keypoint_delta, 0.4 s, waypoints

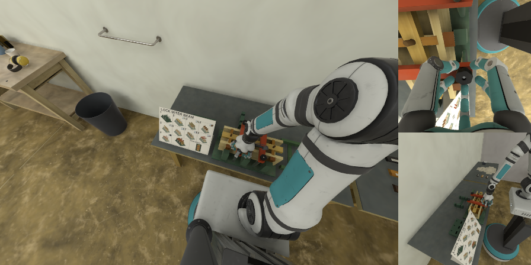R 243 742 309, 1 100 0, -97 1 -25, 46, tips 0 -31 147, 29 -10 147, 18 25 147, -18 25 147, -30 -9 147. Base. Camera 949, 0 86 50, 100 0 0

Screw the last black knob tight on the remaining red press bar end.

R500500501462500531539499466t500507500i493502500m496495500r504494500l507502500 B500500500
